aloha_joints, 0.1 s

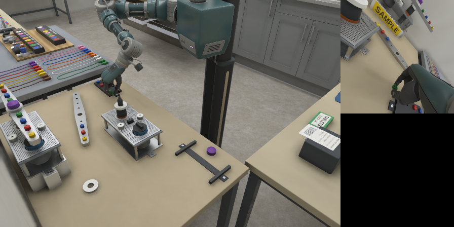R joints 90 34 -107 127 42 -88 91, 457 -42 850, 2 -19 -98, 100 10 0, 3, tips 15 35 124, 16 61 125, 7 45 63, -10 42 56, -22 42 51. Torso joints 628. Base. Camera 666 937 1458, -36 -71 -60, -89 46 -1
[1.576, 0.589, -1.870, 2.220, 0.739, -1.530, 1.580, 0.03, 0.015, 0.035, 0.124, 0.016, 0.061, 0.125, 0.007, 0.045, 0.063, -0.010, 0.042, 0.056, -0.022, 0.042, 0.051, 0.628, 0.000, 0.000, 0.000]

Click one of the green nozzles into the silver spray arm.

[1.537, 0.757, -1.838, 2.291, 0.689, -1.380, 1.604, 0.00, 0.016, 0.042, 0.122, 0.017, 0.053, 0.123, 0.007, 0.045, 0.063, -0.011, 0.042, 0.056, -0.021, 0.042, 0.050, 0.628, 0.000, 0.000, 0.000]
